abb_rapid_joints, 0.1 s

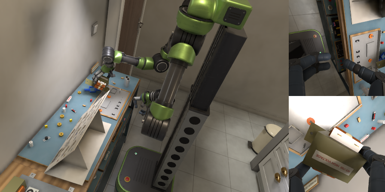R joints -25 11 90 -23 -112 -35, 535 -55 150, 34 15 -93, 47 82 31, 82, tips 0 -54 144, 12 46 148, -12 45 147. L joints -94 -44 125 -61 -79 -93, 218 100 142, 34 0 -94, 90 -27 33, 25, tips 0 22 129, 12 -21 130, -12 -21 130. Torso joints 832. Base. Camera 135 1051 1021, 6 -78 -62, -95 -23 21
T_ROB_R: MoveAbsJ [-25.0,10.7,90.4,-22.8,-112.4,-35.4], vmax, fine, tool0;
T_ROB_R: g_MoveTo 82.2;
T_ROB_R: Set_thumb [0.0,-53.5,144.4];
T_ROB_R: Set_index [11.5,46.0,147.6];
T_ROB_R: Set_middle [-11.5,45.4,147.1];
T_ROB_L: MoveAbsJ [-94.0,-43.6,125.2,-60.7,-79.0,-92.8], vmax, fine, tool0;
T_ROB_L: g_MoveTo 25.1;
T_ROB_L: Set_thumb [0.0,21.6,129.1];
T_ROB_L: Set_index [11.5,-20.7,130.5];
T_ROB_L: Set_middle [-11.5,-20.5,130.5];
Set_torso [832.0];
Set_base [0.0,0.0,0.0];

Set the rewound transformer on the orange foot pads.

T_ROB_R: MoveAbsJ [-30.1,11.4,90.8,-30.3,-113.8,-49.5], vmax, fine, tool0;
T_ROB_R: g_MoveTo 67.3;
T_ROB_R: Set_thumb [0.0,-6.2,134.6];
T_ROB_R: Set_index [11.5,11.0,139.9];
T_ROB_R: Set_middle [-11.5,10.8,139.6];
T_ROB_L: MoveAbsJ [-94.8,-43.6,125.0,-60.8,-79.7,-92.3], vmax, fine, tool0;
T_ROB_L: g_MoveTo 25.3;
T_ROB_L: Set_thumb [0.0,21.8,128.6];
T_ROB_L: Set_index [11.5,-20.8,130.4];
T_ROB_L: Set_middle [-11.5,-20.4,130.9];
Set_torso [833.1];
Set_base [-0.1,0.1,0.0];
